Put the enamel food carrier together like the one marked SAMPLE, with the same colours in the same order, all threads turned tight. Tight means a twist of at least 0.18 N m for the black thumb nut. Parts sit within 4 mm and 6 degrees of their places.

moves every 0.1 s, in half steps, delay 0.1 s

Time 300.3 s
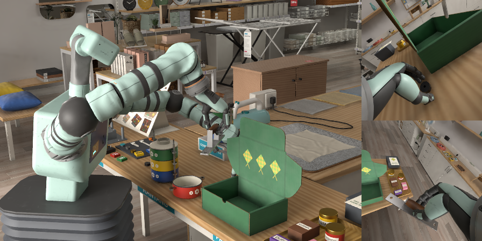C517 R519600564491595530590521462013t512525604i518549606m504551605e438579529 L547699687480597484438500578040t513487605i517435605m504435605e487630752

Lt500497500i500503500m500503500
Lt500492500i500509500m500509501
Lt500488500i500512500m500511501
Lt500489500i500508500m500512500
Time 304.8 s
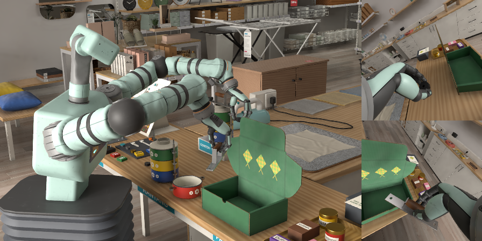C517 R524629610490594532589522461013t512525604i518550606m504551605e463584544 L549635700488597477412500547018t514476604i518446605m504445605e474596763

hold
hold
hold
B500500502
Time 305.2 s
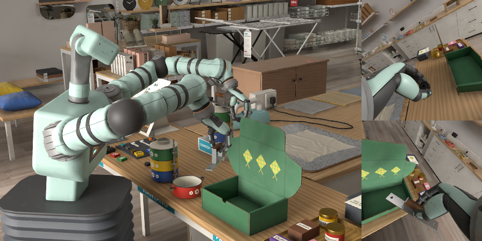C517 R524629610490594532589522461013t512525605i518550606m504551605e463584543 L549635700488597477412500547018t514476604i518446605m504445605e474596763

B498500509
B495501519
B493502529
L493496502 B491502538
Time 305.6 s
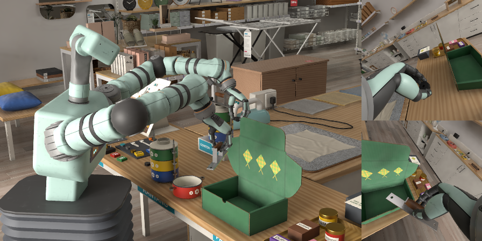C517 R525630613489594532590523463013t512525605i518550606m504551605e465584546 L547635704488597477410499544018t514476604i518446605m504445605e469596766

B489502547
B487502555
B485502561
B484503567
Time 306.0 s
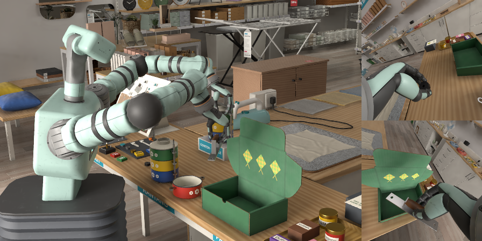C517 R524629633485594530595522476013t512525605i518550606m504551605e475584557 L533635726492597476405500531018t514476604i518446605m504445605e448596776

R497496497 B483503572
Lt501486496 B482503575
B481503577
B481503578
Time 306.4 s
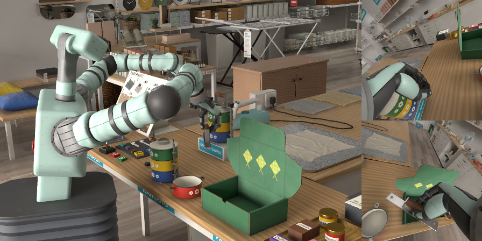C517 R517630662479594526597523498013t512525605i518550606m504551605e486584578 L506635755497597474400500509018t513476604i518446605m504445605e412596785

B482503577
B482503576
B483502573
B484502568
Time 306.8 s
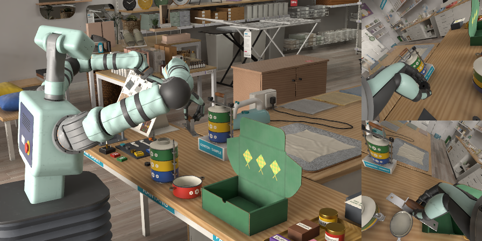C517 R503629692473594520595522521013t512525605i518550606m504551605e493584602 L470635779504597474401500485018t513476604i518446605m504445605e371596786

B485503563
B486503556
B488502549
B490501541
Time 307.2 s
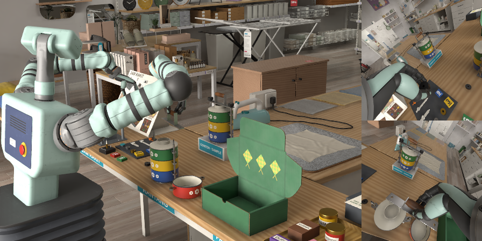C517 R486629713470594514589522539013t512525605i518550606m504551605e494584623 L436635792509597476406500466018t513476604i518446605m504445605e339596779

B493501531
B495501521
B497501512
hold
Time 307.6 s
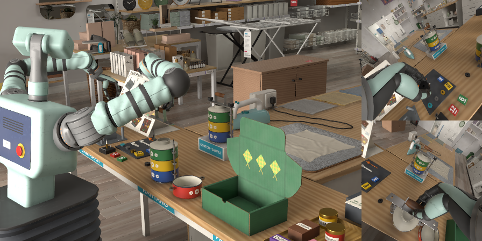C517 R476629722469594511585522548013t512525605i518550606m504551605e493584634 L419635796511597477410500457018t513476604i518446605m504445605e323596773

hold
hold
hold
Rt503514496
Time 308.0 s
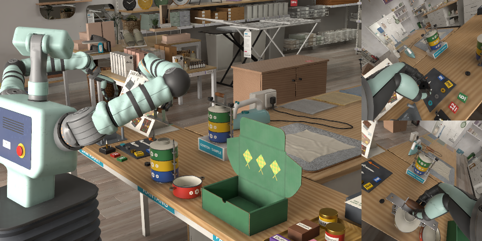C517 R475630723469594511584523549013t512525605i518550606m504551605e493584635 L417635796511597477410500456018t513476604i518446605m504445605e322596773

hold
hold
hold
R503510495
